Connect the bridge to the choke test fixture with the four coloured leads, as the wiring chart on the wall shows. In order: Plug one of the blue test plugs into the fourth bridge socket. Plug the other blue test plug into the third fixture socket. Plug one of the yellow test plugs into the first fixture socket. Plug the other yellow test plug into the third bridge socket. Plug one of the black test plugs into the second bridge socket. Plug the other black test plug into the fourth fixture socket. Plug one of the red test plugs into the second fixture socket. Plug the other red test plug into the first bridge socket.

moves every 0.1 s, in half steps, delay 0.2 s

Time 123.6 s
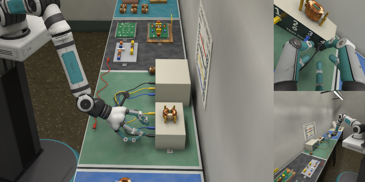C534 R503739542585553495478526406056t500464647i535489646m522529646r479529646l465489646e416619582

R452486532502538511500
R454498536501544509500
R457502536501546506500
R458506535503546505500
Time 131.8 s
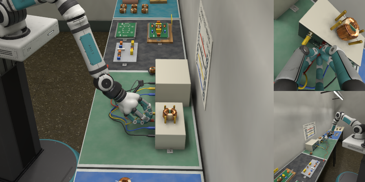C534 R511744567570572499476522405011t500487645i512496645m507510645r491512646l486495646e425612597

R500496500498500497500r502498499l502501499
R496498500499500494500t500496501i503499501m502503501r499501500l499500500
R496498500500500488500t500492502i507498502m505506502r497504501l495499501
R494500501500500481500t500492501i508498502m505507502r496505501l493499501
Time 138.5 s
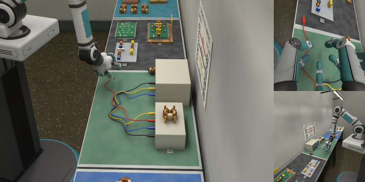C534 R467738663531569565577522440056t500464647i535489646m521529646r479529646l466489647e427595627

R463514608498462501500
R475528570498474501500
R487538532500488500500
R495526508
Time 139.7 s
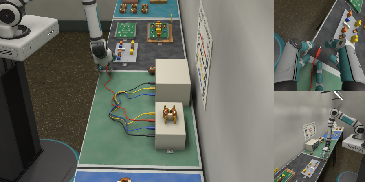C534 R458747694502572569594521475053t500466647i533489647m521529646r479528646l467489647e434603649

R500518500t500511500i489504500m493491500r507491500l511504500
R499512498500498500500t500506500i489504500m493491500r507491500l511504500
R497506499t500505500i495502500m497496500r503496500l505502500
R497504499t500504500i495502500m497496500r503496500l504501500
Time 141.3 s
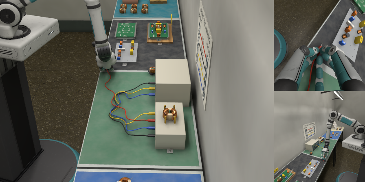C534 R460750694498572569596522480013t500486647i513496647m508511647r491512648l486495647e436606649

R529470463502544499500
R537484453502552499500r500497499l501503499
R539494452502556499500r500497498
R540500451500558500500l502503499
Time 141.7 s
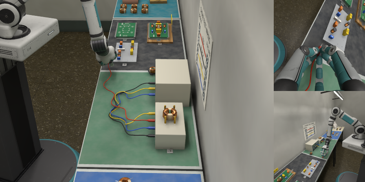C534 R464741689513572568589521461013t500486647i513496647m508511647r491512648l485495647e430597645

R539500452500560500500r501497498
R539500452502560499500
R540500451501560497500r501496499l502503498
R541500453499560498500
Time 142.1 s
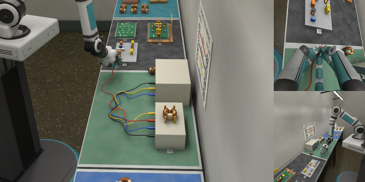C534 R474740679541571557565522427013t500486647i513496647m508511647r491512647l486495647e429595643

R540498454499560498500
R541498456499560498500r500496498l502504499
R543498455499560498500
R548500456499558498500
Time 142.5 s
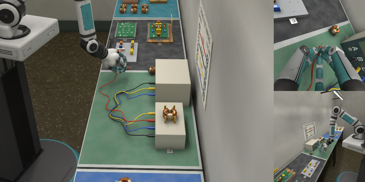C534 R484741668562571534527522406012t500486647i513496647m508511647r492512647l486495646e429595646

R552502458499552498500
R556506470499540498500
R559508482501526497500l502504498
R553510491500512500500
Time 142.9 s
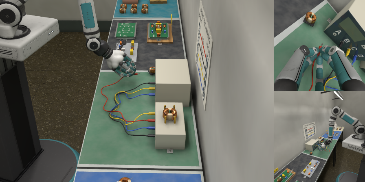C534 R495741657571571505486521403012t500486647i513496647m508511647r492512647l486495647e430597651

R542508495r500495499
R521504499r499495499
hold
hold
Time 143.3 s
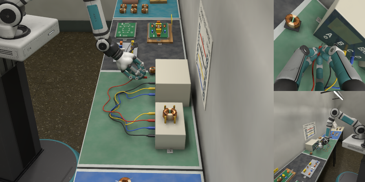C534 R507744654571571497474521406012t500486647i513496647m508511647r492512647l487496646e433602652

hold
R499498498
hold
R505496497500506500500r499495498
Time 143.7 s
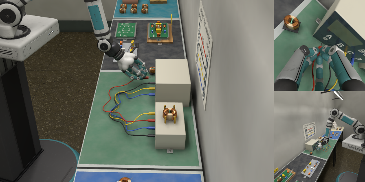C534 R507744654571571497474521406012t500486647i513496647m508511647r492511647l486495647e433602652

R512494497502512499500
R516494499503510501500l503504499
R514496500501506502500
R513498499
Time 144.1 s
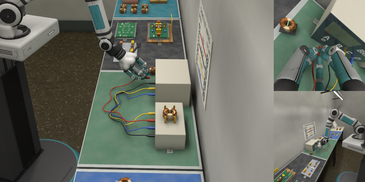C534 R510743654571571494469522407012t500486647i513496647m508511647r492511647l486495647e433602653

R511498498
R511496498l503505498
R508498497
R503498498l503504497
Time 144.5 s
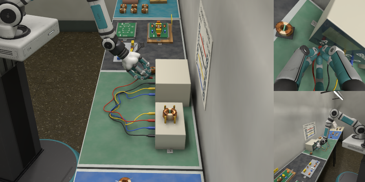C534 R513743654570571492468522408012t500486647i513496647m508511647r492511647l487495647e434603653

R502496499l503504497
hold
Rr499495498
hold
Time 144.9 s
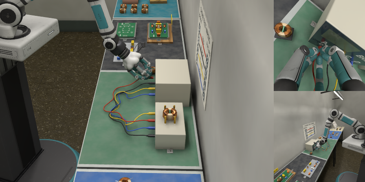C534 R514743654570571493468522408012t500486647i513496647m508511647r492511647l486496647e434603653

hold
R503498498
R508498497l504504497
R511498498l505504497
R509496499
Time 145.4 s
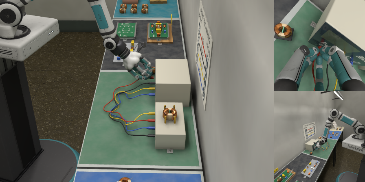C534 R514743654570571493468522408012t500486647i513496647m508511647r492511647l486496647e434603653

R506496499
hold
Rr501494497l507504497
hold
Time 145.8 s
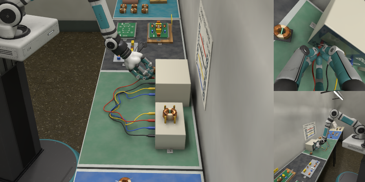C534 R516743654570572493468522408013t500486647i513496647m508511647r491512647l485496647e434604653

Rl508503497
Rl508503496
Rr502494497
Rl509503496
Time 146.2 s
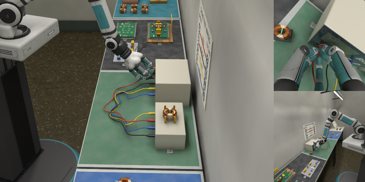C534 R516743654570572493468522408013t500486647i513496647m508511647r491512647l485496647e434604653

Rt500497500i503499500m502503500r500496498l506502496
R499496498500500496500t500493500i506498500m504506500r497500498l502500496
R496496498499500491500t500493500i507498500m504506500r496502498l499499496
R494498499498498485500r496502498l499499497
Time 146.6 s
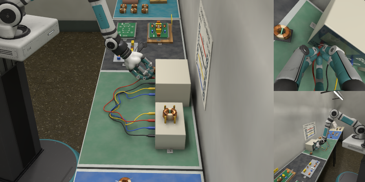C534 R516743654570571493468522408015t500484647i514495647m509512646r491512646l485496647e435604653

R492502498499494479500r497503499l498499498
R490506499499494475500r499504502l496498502
R490510499499494475500l496498503
R491512501499494479500
